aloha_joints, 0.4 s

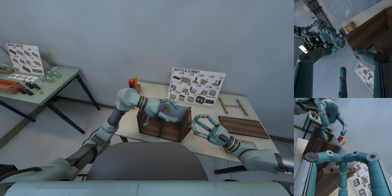R joints 45 87 -104 133 55 48 50, 343 -232 294, 69 72 1, 72 -69 10, 6, tips 0 -12 132, 9 5 132, -9 6 132. L joints 30 6 -33 117 -134 98 117, 358 -130 311, -16 -91 -37, 7 36 -93, 60, tips 0 38 147, 33 -19 147, -33 -19 147. Torso joints 437. Base. Head 0 49. Camera 102 -3 729, 66 0 -75, 0 -100 0
[0.523, 0.104, -0.571, 2.040, -2.332, 1.715, 2.041, 0.42, 0.000, 0.038, 0.147, 0.033, -0.019, 0.147, -0.033, -0.019, 0.147, 0.785, 1.511, -1.823, 2.316, 0.964, 0.835, 0.867, 0.04, 0.000, -0.012, 0.132, 0.009, 0.005, 0.132, -0.009, 0.006, 0.132, 0.437, 0.000, 0.000, 0.000, 0.001, 0.851]

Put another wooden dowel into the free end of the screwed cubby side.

[0.524, 0.104, -0.571, 2.041, -2.332, 1.715, 2.043, 0.42, 0.000, 0.038, 0.147, 0.033, -0.019, 0.147, -0.033, -0.019, 0.147, 0.885, 1.498, -1.948, 2.318, 0.991, 0.856, 0.909, 0.00, 0.000, -0.008, 0.130, 0.007, 0.001, 0.129, -0.008, 0.003, 0.130, 0.436, 0.000, 0.000, 0.000, 0.002, 0.851]
